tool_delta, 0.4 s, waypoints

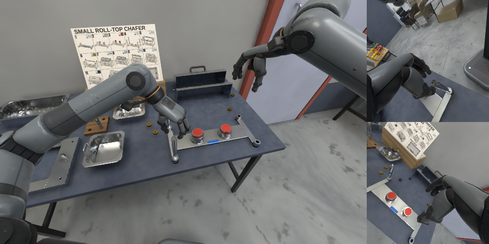R 210 248 436, 0 100 0, -40 0 92, 69, tips 17 4 124, 27 89 125, 6 89 125, -13 40 66. L -36 398 338, 0 100 0, -95 -1 30, 35, tips 17 -21 123, 26 -73 125, 6 -72 124, -13 -40 65. Base. Camera 602, 0 71 70, 100 0 0

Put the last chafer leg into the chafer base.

R500500500500500500499t500501500i500500500m500500500r500500500 L499499407500500500508t500505500i501496500m500495500r500500502 B500500500
